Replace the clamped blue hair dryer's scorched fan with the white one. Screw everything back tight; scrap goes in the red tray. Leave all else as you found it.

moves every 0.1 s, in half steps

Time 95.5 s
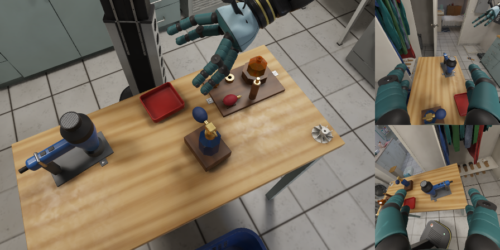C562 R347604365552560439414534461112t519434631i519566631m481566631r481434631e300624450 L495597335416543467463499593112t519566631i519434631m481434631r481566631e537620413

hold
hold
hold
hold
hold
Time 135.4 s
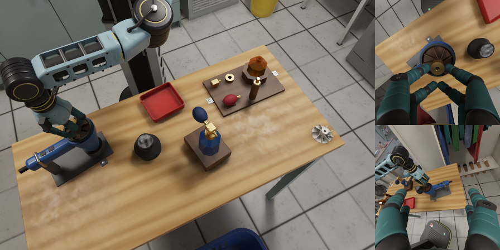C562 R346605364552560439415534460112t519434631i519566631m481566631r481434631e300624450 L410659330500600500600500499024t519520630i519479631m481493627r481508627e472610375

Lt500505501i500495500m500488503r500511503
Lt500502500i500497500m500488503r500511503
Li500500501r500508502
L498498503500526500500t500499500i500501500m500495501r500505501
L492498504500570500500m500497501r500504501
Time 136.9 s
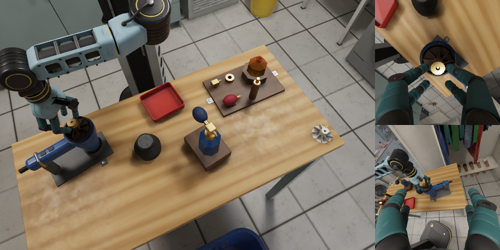C562 R346605364552560439415534460112t519434631i519566631m481566631r481434631e300624450 L406659337500600500465500406030t519523631i519477631m481477631r481523631e473606375

L519500521500644500500
L521498518500644500500
L525498513500646500500
L526498509500646500500
L526498504502646501500
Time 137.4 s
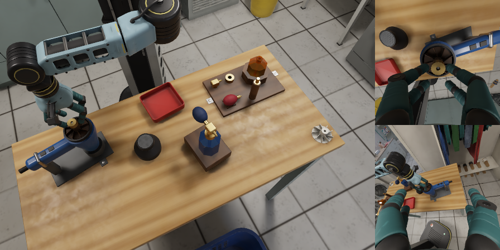C562 R346605364552560439415534460112t519434631i519566631m481566631r481434631e300624450 L410659340500600499401500484030t519523631i519477631m481477631r481523631e479605374

L527500497500644500500
L525500493500644500500
L523498489500644500500
L521498485500646500500
L516498482500646500500
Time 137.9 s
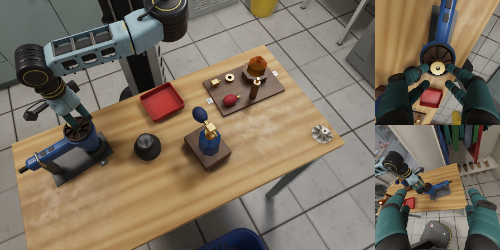C562 R346605364552560439415534460112t519434631i519566631m481566631r481434631e300624450 L414659338500600500436500577030t519523631i519477631m481477631r481523631e483603374

L512500479500646500500
L506500477500644500500
L501498478500644500500
L495498479500644500500
L493498485500620500500t500495500i500505500m500505500r500496500
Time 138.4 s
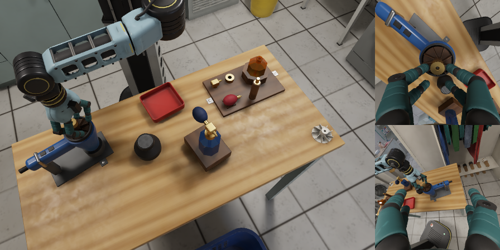C562 R346605364552560439415534461112t519434631i519566631m481566631r481434631e300624450 L415659333500600500534500594030t519523631i519477631m481477631r481523631e480602374

L496498492500576500500
L498498499499536502500t500495500r500496500
Lt499500500m500505500r500496500
Li500499500r500496500
Lr500496500
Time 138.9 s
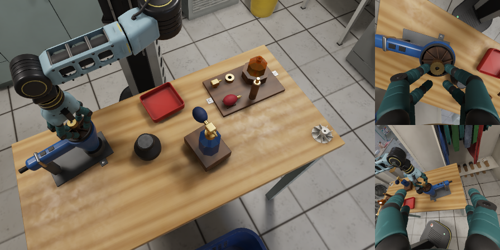C562 R346605364552560439415534460112t519434631i519566631m481566631r481434631e300624450 L414659332499600500564500577024t518520631i519479631m481483631r481518631e479601374

Lt500495498i500507498m500505498r500495498
Lt501488496i500518494m500514494r500487495
L502500504500492500500i500516495
L506498509500454500500
L508498516500410500500i500516494
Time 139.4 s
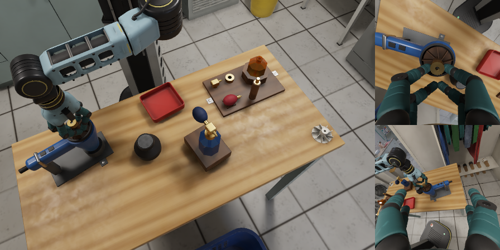C562 R346605364552560439415534460112t519434631i519566631m481566631r481434631e300624450 L414659332500600500558500581020t519518630i519481631m481494627r481507627e479601374

L509498521500374500500t500489496r500495498
L505498524500360500500t500487496i500520493m500507497r500492497e512512501
L501498526500356500500t500485494i500523490m500510495r500490495
L495498524500354500500t500483493i500525488m500513493r500487493
L491498523500354500500t500481492i500528486m500515491r500485491
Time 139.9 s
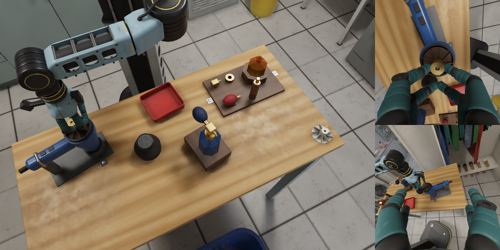C562 R346605364552560439415534460112t519434631i519566631m481566631r481434631e300624450 L415659336500600500467500594019t518518630i519482631m481495627r481506627e482603374

L488498521500354500500t500479491i500530484m500518489r500482489
L485498517500354500500m500517490
L483498513500354500500r500483490
L481498509500354500500
L480498503500354500500
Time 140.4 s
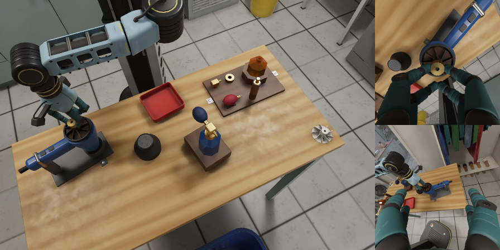C562 R346605364552560439415534461112t519434631i519566631m481566631r481434631e300624450 L411659339500600500402500519018t518517630i519482631m481495626r481506627e480605374

L481498499500354500500
L482498494499354502500
L483498490499354502500
L488498486499354502500
L490498483500354500500
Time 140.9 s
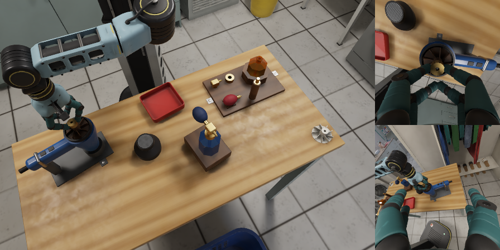C562 R346605364552560439415534461112t519434631i519566631m481566631r481434631e300624450 L407659338500600500435500424018t518517630i519482631m481495626r481506627e475606374

L494498481500354500500e472510504
L498498479498354499500
L502498480498354499500
L510498480498354499500
L513498482500354500500
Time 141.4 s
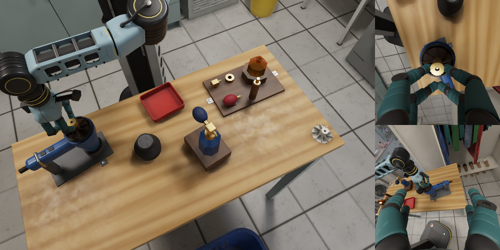C562 R346605364552560439415534460112t519434631i519566631m481566631r481434631e300624450 L406659333500600500533500406018t518517630i519482631m481495626r481506627e470607375

L516498485500354500500
L521498488500354500500t500485494i501524489m500513493r500487493
L523498492500354500500t500495498i500508497m500505498r500495498
L524498495498362499500t500501500i500499500m500499500r500501500
L517498500498402499500t500503500i500497500m500497500r500503500
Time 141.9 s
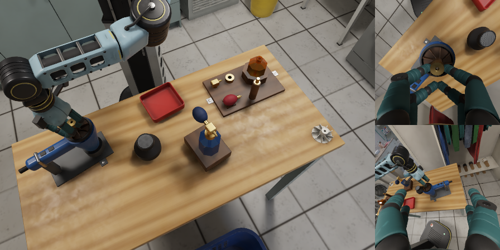C562 R346605364552560439415534460112t519434631i519566631m481566631r481434631e300624450 L410659330500600500598500481020t518518630i519481631m481494627r481507627e472609375

L512498501500446500500t500505500i500495500m500495500r500505500
Lt500506500i500495500m500488502r500510502
L503498502t500503500i500498500m500487503r500512503
Lt501501501m500489503r500510503
L500498503500508500500m500493502r500507502
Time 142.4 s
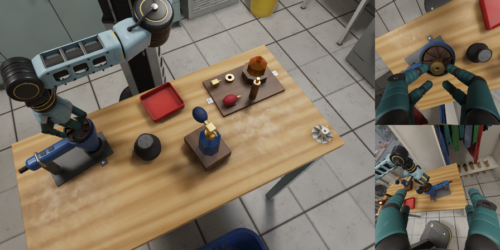C562 R346605364552560439415534460112t519434631i519566631m481566631r481434631e300624450 L411659330500600500600500505031t518523631i519476631m481481629r481519630e473609375

L495498504500548500500
L488498506500592500500m500497501
L484498508499626502500
L482498511499640502500r500501500
L484498515499644502500
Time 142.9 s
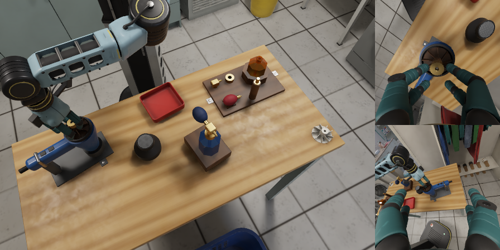C562 R346605364552560439415534460112t519434631i519566631m481566631r481434631e300624450 L408659331500600500585500447031t519523631i519477631m481477631r481523631e471607375

L488500521500644500500
L491500523500644500500
L497498525500644500500
L501498526500646500500
L507498525500646500500
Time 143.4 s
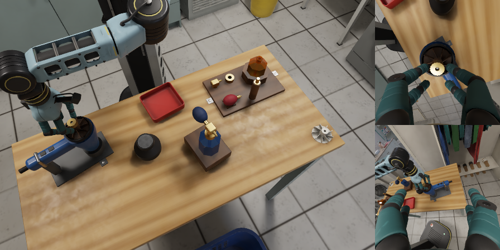C562 R346605364552560439415534460112t519434631i519566631m481566631r481434631e300624450 L406659335500600500497500400031t519523631i519477631m481477631r481523631e472606375

L510500524500646500500
L514498522500644500500e523500499
L518498520500644500500e521502498
L523498516500644500500
L525500510502646501500
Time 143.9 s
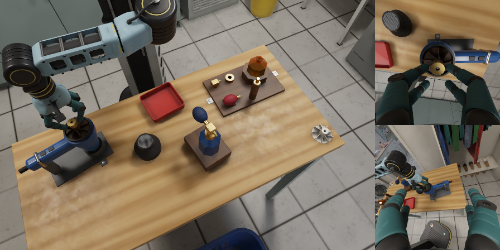C562 R346605364552560439415534460112t519434631i519566631m481566631r481434631e300624450 L408659339500600500412500453031t519523631i519477631m481477631r481523631e477606374

L525500506502646501500
L526500502500644500500
L524498498500644500500
L523498492500644500500
L521498488500646500500
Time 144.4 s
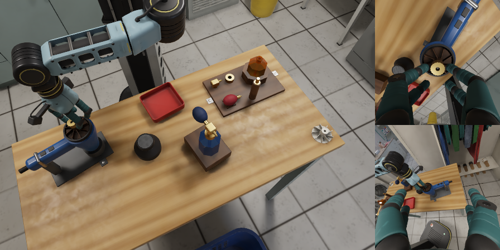C562 R346605364552560439415534460112t519434631i519566631m481566631r481434631e300624450 L413659339500600500415500552030t519523631i519477631m481477631r481523631e481604374

L519498484500646500500
L513498482500646500500
L510500480500644500500
L504500481500644500500
L500498480500646500500
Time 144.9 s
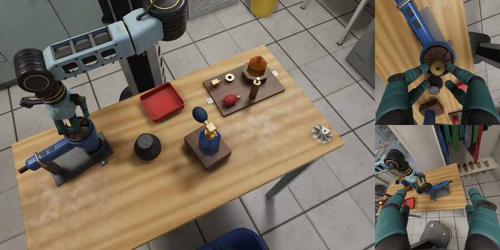C562 R346605364552560439415534461112t519434631i519566631m481566631r481434631e300624450 L415659334500600500502500600030t519523631i519477631m481477631r481523631e481602374

L496498482500638500500t500494500i500505500m500505500r500496500
L495498486500600500500
Lt500494500i500505500m500505500r500496500
Lt500499499i500500501m500505500r500496500
Li500499500m500504500r500496500
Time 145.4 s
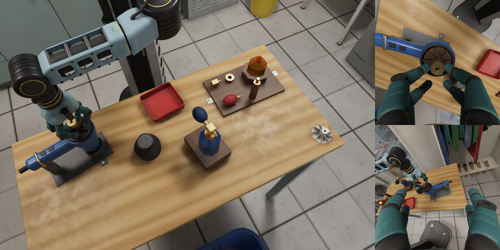C562 R346605364552560439415534460112t519434631i519566631m481566631r481434631e300624450 L414659332500600500562500578023t519519632i519480631m481482631r481519631e479601374

Lt500498499i500501499m500501500r500498500
Lt500490497i500514495m500510496r500490496
L503498502t500484494i500523491m500519491r500481492
Lt500487495i500518493m500515493r500486494
L506498505500476500500t500485495i500521492m500511495r500490495
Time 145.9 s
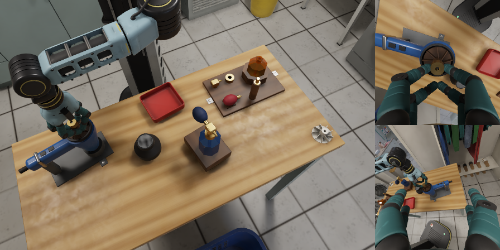C562 R346605364552560439415534460112t519434631i519566631m481566631r481434631e300624450 L414659332500600500562500578019t519517630i519482631m481495627r481507627e479601374

L509498511500432500500i500521491r500492496
L510498517500390500500i500522491r500491496
L508498523499364502500t500484494i500523490m500510495r500490495
L505498524499356502500t500483493i500525489m500511494r500489494
L500498524500354500500
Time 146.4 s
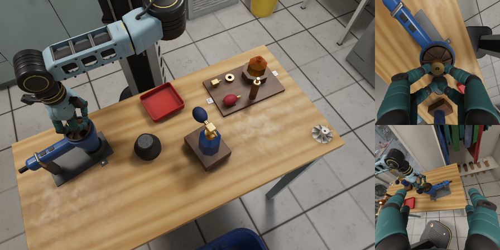C562 R346605364552560439415534460112t519434631i519566631m481566631r481434631e300624450 L415659335500600500496500600018t519517631i519482631m481495627r481506627e482602374

L495498524500354500500i500524489
L492498521500354500500
L487498518500354500500e489514502
L485498514500354500500
L483498510500354500500
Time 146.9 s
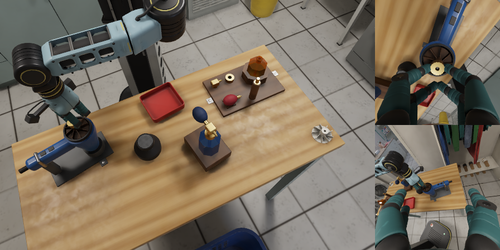C562 R346605364552560439415534461112t519434631i519566631m481566631r481434631e300624450 L413659339500600500412500547018t519517631i519482631m481495627r481506627e481604374

L482498504500354500500
L482498501500354500500
L482498497500354500500
L484498491498354499500
L487498488498352499500
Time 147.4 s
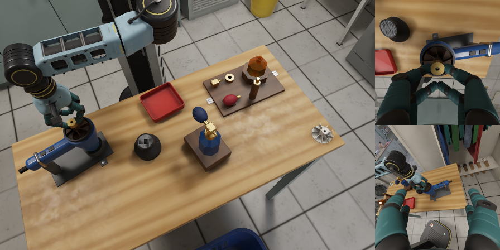C562 R346605364552560439415534461112t519434631i519566631m481566631r481434631e300624450 L408659339500600501415500447018t519517631i519482631m481495627r481506627e476605374

L491498486498352499500
L495498484500354500500
L499498482500354500500
L502498480500354500500
L507498480498354499500
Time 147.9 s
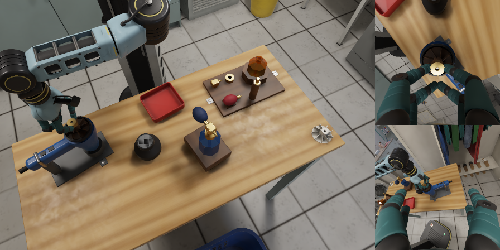C562 R346605363552560439415534461112t519434631i519566631m481566631r481434631e300624450 L406659334500600501503501400018t519517631i519482631m481495627r481506627e472606375

L513498482498354499500
L516498485498354499500
L519498487500354500500e498516503
L523498489500354500500t500492497i500512496m500505498r500495498e505514504
L526498494500354500500t500500501i500499500m500499500r500499500e509516501
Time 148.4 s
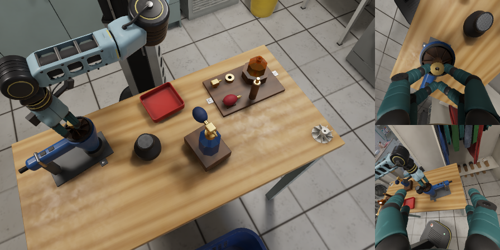C562 R346605363552560439415534460112t519434631i519566631m481566631r481434631e300624450 L408659330500600500588500453019t519517631i519482631m481495627r481506627e471608375

L523498499500380500500t500502500i500498500m500498500r500502500
L514498501500424500500t500504500i500497500m500496500r500504500
Lt500506499i500495499m500490501r500509501
Lt500505500i500495500m500488503r500511503
Lt500502500i500498500m500489503r500511503
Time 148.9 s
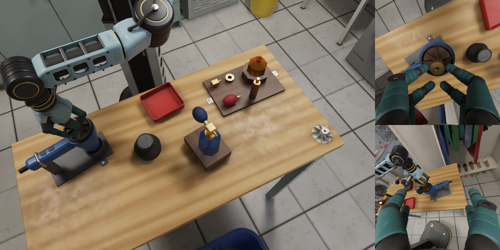C562 R346605364552560439415534460112t519434631i519566631m481566631r481434631e300624450 L411659330500600500600500506031t519523631i519476631m481486628r481514628e473609375

L502498504i500501500m500492502r500508502
L499498504500524500500r500505501
L492498504500568500500m500497501r500503501
L485498507500610500500m500498501r500502501
L483498510500634500500
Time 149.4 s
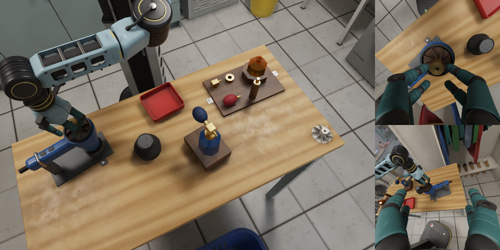C562 R346605364552560439415534460112t519434631i519566631m481566631r481434631e300624450 L409658330500600500597500476031t519523631i519476631m481478631r481523631e472608375

L484498515500644500500
L486498519499646502500
L489498522499646502500
L495498524500644500500
L500498524500644500500
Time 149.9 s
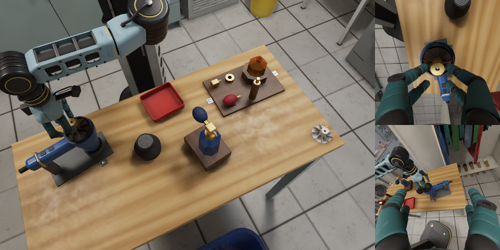C562 R346605364552560439415534460112t519434631i519566631m481566631r481434631e300624450 L406658333500600500528500404031t519523631i519476631m481477631r481523631e471606375

L504498525500644500500
L507498525500646500500
L512498524500646500500
L516498522500646500500
L521498515500644500500
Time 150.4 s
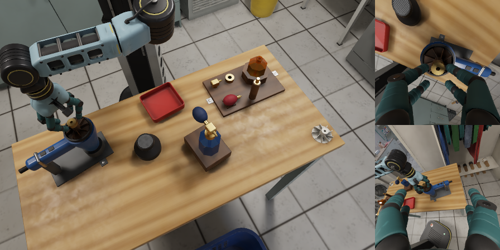C562 R346605364552560439415534460112t519434631i519566631m481566631r481434631e300624450 L407658338500600500431500427031t519523631i519476631m481477631r481523631e475605374

L523498512500644500500
L524498508501644498500
L525498503501644498500
L526498499500646500500
L524498495502646501500
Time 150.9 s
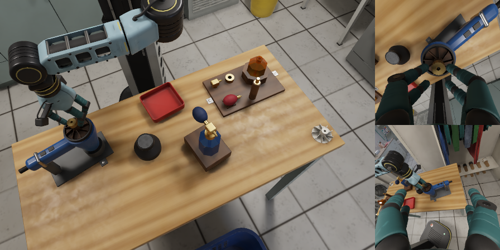C562 R346605364552560439415534460112t519434631i519566631m481566631r481434631e300624450 L412658339500600500403500522031t519523631i519476631m481477631r481523631e480604374

L521498491502646501500
L519498487500644500500
L515498483500644500500
L511498481500644500500
L507498480500646500500
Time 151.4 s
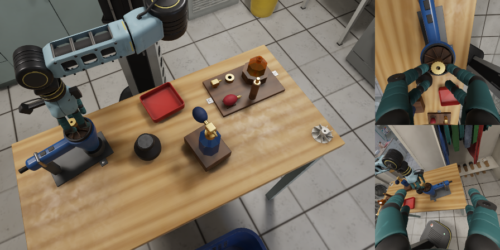C562 R346605364552560439415534460112t519434631i519566631m481566631r481434631e300624450 L415658336500600500470500595031t519523631i519476631m481477631r481523631e482602374

L502498480500646500500
L497498480500646500500
L496498485500620500500t500495500i500504500m500505500r500495500
L497498493499576502500
Lt500495500i500504500m500505500r500495500
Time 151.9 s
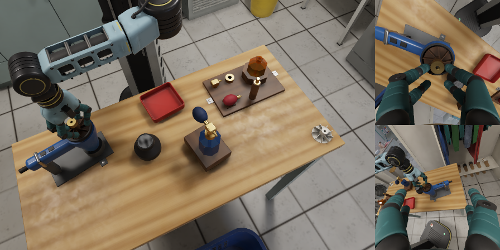C562 R346605364552560439415534461112t519434631i519566631m481566631r481434631e300624450 L414658332500600500558500582025t519520631i519479631m481480631r481520631e479601373

Lt500495500i500504500m500505500r500495500
L503500502500502500500t500498499i500503499m500503499r500496499
Lt500492497i500513496m500512496r500488496
L502500501t500487494i500522491m500519491r500481491
Lt500485494i500524489m500520490r500481490
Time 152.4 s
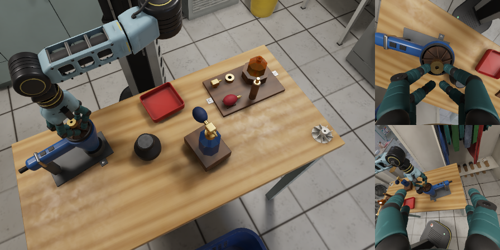C562 R346605364552560439415534460112t519434631i519566631m481566631r481434631e300624450 L414658332500600500562500579020t519517630i519481631m481492628r481507628e479601373

Lt500484494i500525489m500514493r500486493
L503498502500492500500
L506498509500454500500i500524490
L508498516500410500500
L509498521500374500500
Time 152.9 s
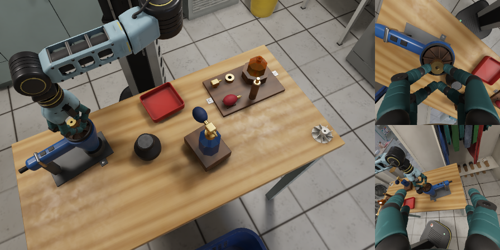C562 R346605364552560439415534460112t519434631i519566631m481566631r481434631e300624450 L415658333500600500544500590019t519517630i519482630m481494627r481506627e480601373

L507498525500360500500
L501498526500356500500e509512501
L497498525500354500500e502516501
L492498521500354500500
L489498519500354500500
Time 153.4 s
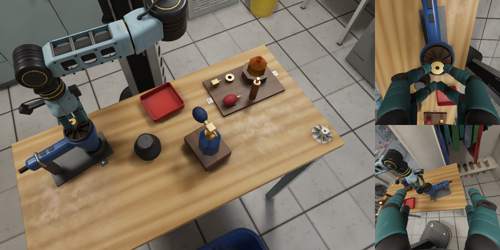C562 R346605364552560439415534460112t519434631i519566631m481566631r481434631e300624450 L414658337500600500446500584019t519517630i519482631m481494627r481505627e482603374

L485498517500354500500
L482498511500354500500
L480498508500354500500
L480498503500354500500
L481498499500354500500
